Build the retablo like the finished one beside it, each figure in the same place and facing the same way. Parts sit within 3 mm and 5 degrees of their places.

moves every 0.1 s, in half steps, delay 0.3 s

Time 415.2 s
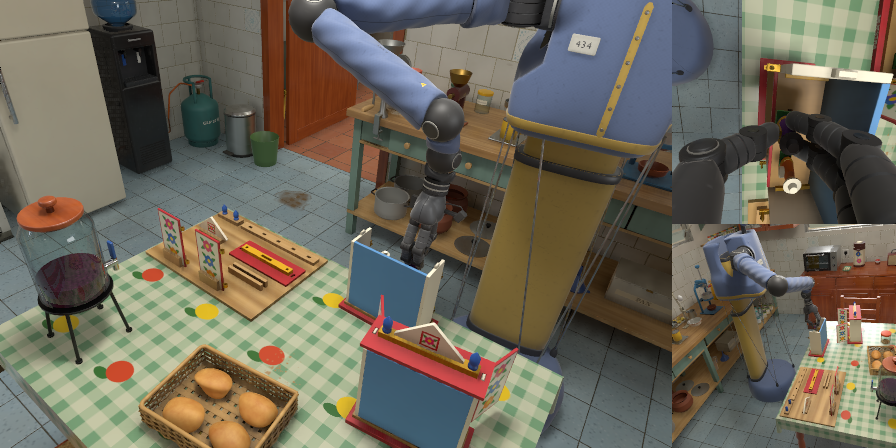C533 R558672475490599488442485420006t500484676i515511678m485515678e491547552

hold
hold
R503498503
hold
hold
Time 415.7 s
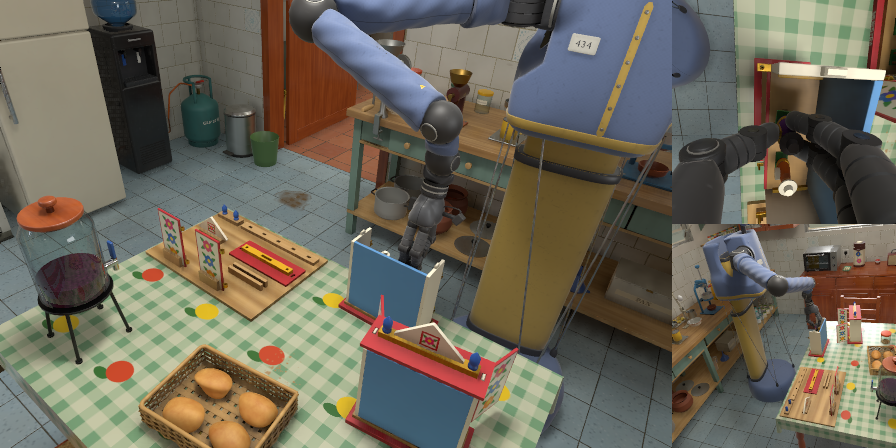C533 R558672474490599487441484421006t500484676i515511678m485515678e491547552

R502498500
R502500499
R503502497
R503504495500500498500
R501504494
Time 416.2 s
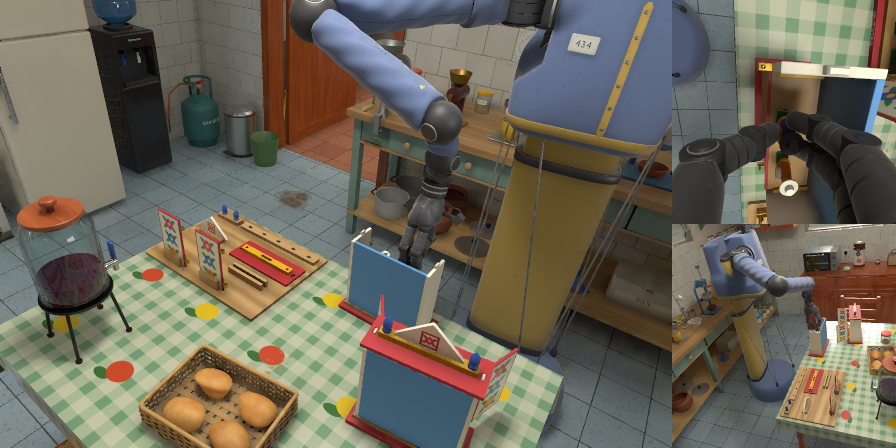C533 R558672475490599487441484421006t500484676i515511678m485515678e491547552

R501504494498500500500
R503504495498500500500
R503506497
R503506497
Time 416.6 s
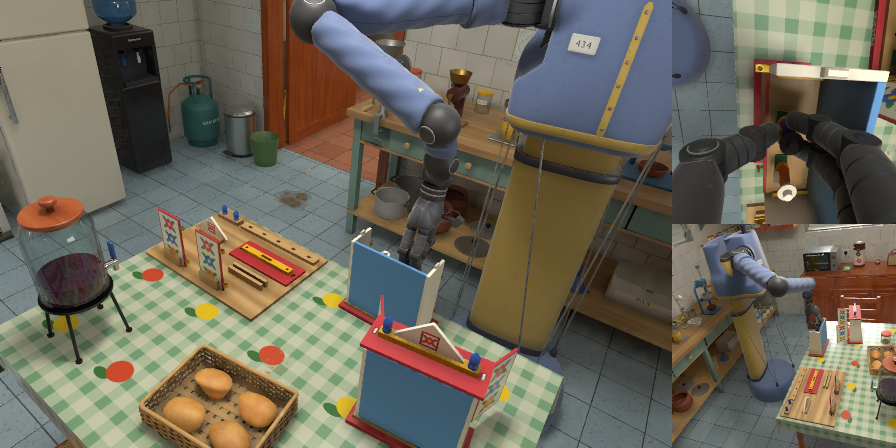C533 R558674473491599488440485421006t500484676i515511678m485515678e491548552

R502508499i500495498m500488495
R502508499
R502506500
R504506501
